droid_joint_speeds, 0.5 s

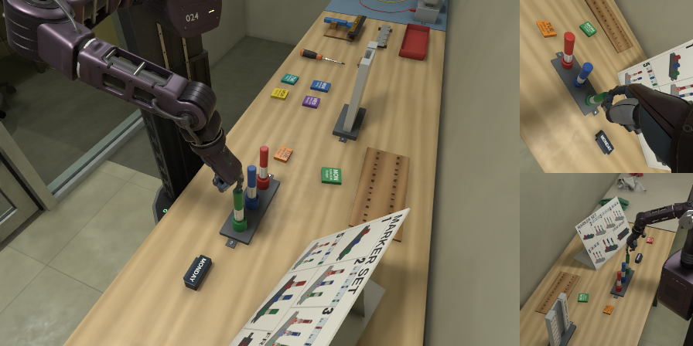R joints 100 54 -120 93 96 -55 -5, 484 -256 182, -30 -28 -91, 68 61 -41, 0, tips 28 65 80, 24 91 102, 5 34 54, -8 32 50, -19 32 46. Torso joints 729. Base. Camera 872 -503 695, -49 48 -73, 68 73 2

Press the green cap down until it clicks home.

[0.24, 0.18, 0.08, 0.20, 0.05, -0.27, 0.00, 1.00, 0.000, 0.000, 0.000, 0.001, 0.002, 0.000, 0.000, 0.000, 0.000, 0.000, 0.000, 0.000, 0.000, 0.000, 0.000, 0.001, 0.000, 0.000, 0.000]
